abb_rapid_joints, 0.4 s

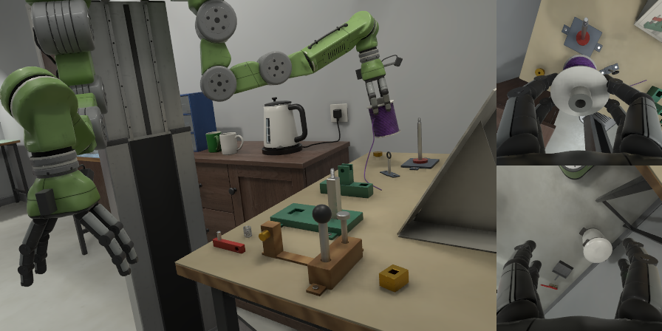R joints 17 -21 73 57 126 141 53, 460 -314 80, 0 0 -100, 57 82 0, 126, tips 18 -74 147, 18 74 147, -18 74 147, -18 -74 147. L joints 66 -6 92 28 53 -132 115, 292 637 192, 12 11 -99, 66 -75 0, 60, tips 18 40 146, 18 -36 146, -18 -36 146, -18 39 146. Torso joints 708. Base. Camera 1053 -365 322, -82 52 -22, 55 82 -12
T_ROB_R: MoveAbsJ [17.3,-20.6,73.4,56.6,125.7,140.7,52.9], vmax, fine, tool0;
T_ROB_R: g_MoveTo 126.1;
T_ROB_R: Set_thumb [18.4,-73.8,146.7];
T_ROB_R: Set_index [18.4,73.7,146.7];
T_ROB_R: Set_middle [-18.4,73.7,146.7];
T_ROB_R: Set_ring [-18.4,-73.7,146.7];
T_ROB_L: MoveAbsJ [66.4,-5.5,91.6,27.6,52.6,-132.4,115.0], vmax, fine, tool0;
T_ROB_L: g_MoveTo 59.8;
T_ROB_L: Set_thumb [18.5,39.6,146.4];
T_ROB_L: Set_index [18.4,-36.2,146.4];
T_ROB_L: Set_middle [-18.4,-36.1,146.4];
T_ROB_L: Set_ring [-18.4,38.8,146.2];
Set_torso [708.2];
Set_base [0.0,0.0,0.0];

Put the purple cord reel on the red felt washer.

T_ROB_R: MoveAbsJ [17.3,-20.4,73.3,56.5,125.7,140.6,52.9], vmax, fine, tool0;
T_ROB_L: MoveAbsJ [63.0,17.8,84.0,14.1,54.3,-135.2,120.4], vmax, fine, tool0;
T_ROB_L: g_MoveTo 45.0;
T_ROB_L: Set_thumb [18.2,23.2,143.6];
T_ROB_L: Set_index [18.4,-10.0,139.8];
T_ROB_L: Set_middle [-18.4,-11.6,140.5];
T_ROB_L: Set_ring [-18.4,11.0,140.3];
Set_base [-0.2,0.0,0.0];
